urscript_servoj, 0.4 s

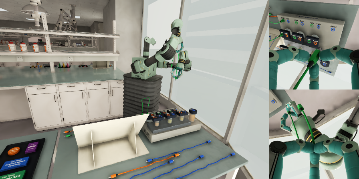R joints 115 19 -47 95 -113 140 138, 353 -23 597, 3 42 -91, 8 90 42, 0, tips 0 -7 134, 6 4 133, -6 4 133. L joints 85 18 -58 115 -118 113 147, 381 -41 361, -7 -45 -89, 6 89 -45, 19, tips 0 19 133, 15 -9 133, -14 -8 133. Torso joints 420. Base. Camera 674 -1291 658, -48 81 -33, 85 52 4
servoj([1.9999, 0.3254, -0.8187, 1.6554, -1.9706, 2.4464, 2.4158]) # right
rq_move(255) # right
set_thumb([0.000, -0.007, 0.134]) # right
set_index([0.006, 0.004, 0.133]) # right
set_middle([-0.006, 0.004, 0.133]) # right
servoj([1.4904, 0.3183, -1.0086, 2.0094, -2.0524, 1.9742, 2.5617]) # left
rq_move(221) # left
set_thumb([0.000, 0.019, 0.133]) # left
set_index([0.015, -0.009, 0.133]) # left
set_middle([-0.014, -0.008, 0.133]) # left
set_torso([0.420])
set_base([0.000, 0.000, 0.0000])

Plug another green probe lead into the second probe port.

rq_move(227) # right
set_thumb([0.000, 0.011, 0.118]) # right
set_index([-0.015, -0.009, 0.111]) # right
set_middle([0.016, -0.009, 0.111]) # right
rq_move(255) # left
set_thumb([0.000, 0.013, 0.133]) # left
set_index([0.010, -0.005, 0.133]) # left
set_middle([-0.007, -0.004, 0.133]) # left
set_base([0.000, 0.000, 0.0001])
